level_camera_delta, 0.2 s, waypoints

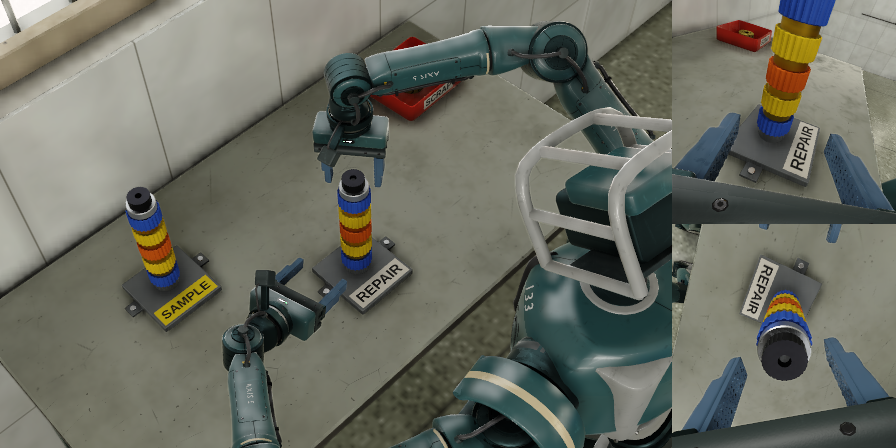R -21 1118 974, 1 100 0, -99 1 16, 70. L -84 1251 870, 52 26 81, 84 -1 -54, 76. Base. Camera 1375, -3 79 62, 100 4 0

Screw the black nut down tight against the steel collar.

R506476503500500500500 L500500500 B500500500
